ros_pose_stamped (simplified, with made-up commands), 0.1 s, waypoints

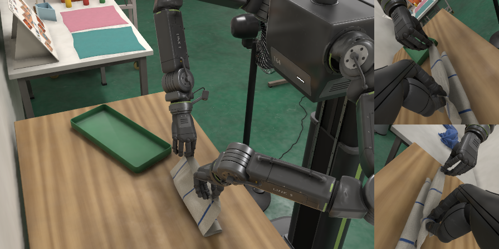R 415 -5 107, 1 2 -100, 18 98 2, 0, tips 14 28 103, 18 40 105, 5 39 106, -11 38 102, -23 40 91. L 417 160 105, 1 -2 -100, -16 99 -2, 0, tips 11 -30 103, 18 -39 104, 2 -39 106, -11 -38 102, -23 -40 92. Base. Camera 757 861 860, -30 -76 -58, -93 36 0
right_pose: {position: {x: 0.4153, y: -0.0051, z: 0.1071}, orientation: {x: 0.092, y: 0.996, z: 0.011, w: 0.002}}
right_gripper: {position: 0.0000}
right_thumb: {thumb_x: 0.0136, thumb_y: 0.0284, thumb_z: 0.1030}
right_index: {index_x: 0.0180, index_y: 0.0399, index_z: 0.1048}
right_middle: {middle_x: 0.0054, middle_y: 0.0394, middle_z: 0.1059}
right_ring: {ring_x: -0.0106, ring_y: 0.0381, ring_z: 0.1023}
right_little: {little_x: -0.0228, little_y: 0.0402, little_z: 0.0913}
left_pose: {position: {x: 0.4174, y: 0.1601, z: 0.1050}, orientation: {x: -0.082, y: 0.997, z: -0.009, w: 0.005}}
left_gripper: {position: 0.0000}
left_thumb: {thumb_x: 0.0113, thumb_y: -0.0302, thumb_z: 0.1032}
left_index: {index_x: 0.0183, index_y: -0.0387, index_z: 0.1044}
left_middle: {middle_x: 0.0021, middle_y: -0.0387, middle_z: 0.1059}
left_ring: {ring_x: -0.0106, ring_y: -0.0378, ring_z: 0.1022}
left_little: {little_x: -0.0234, little_y: -0.0401, little_z: 0.0921}
base: {forward: 0.0000, left: 0.0000, turn_left: 0.000}

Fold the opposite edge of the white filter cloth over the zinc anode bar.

right_pose: {position: {x: 0.3745, y: -0.0058, z: 0.0780}, orientation: {x: 0.092, y: 0.996, z: 0.011, w: -0.001}}
right_thumb: {thumb_x: 0.0155, thumb_y: 0.0492, thumb_z: 0.0944}
right_index: {index_x: 0.0156, index_y: 0.0244, index_z: 0.0967}
right_middle: {middle_x: 0.0040, middle_y: 0.0304, middle_z: 0.1006}
right_ring: {ring_x: -0.0106, ring_y: 0.0388, ring_z: 0.1022}
right_little: {little_x: -0.0232, little_y: 0.0411, little_z: 0.0913}
left_pose: {position: {x: 0.3771, y: 0.1614, z: 0.0759}, orientation: {x: -0.083, y: 0.997, z: -0.008, w: 0.000}}
left_thumb: {thumb_x: 0.0157, thumb_y: -0.0522, thumb_z: 0.0940}
left_index: {index_x: 0.0156, index_y: -0.0252, index_z: 0.0977}
left_middle: {middle_x: 0.0040, middle_y: -0.0313, middle_z: 0.1010}
left_ring: {ring_x: -0.0106, ring_y: -0.0385, ring_z: 0.1022}
left_little: {little_x: -0.0233, little_y: -0.0404, little_z: 0.0921}
base: {forward: -0.0007, left: 0.0005, turn_left: 0.000}
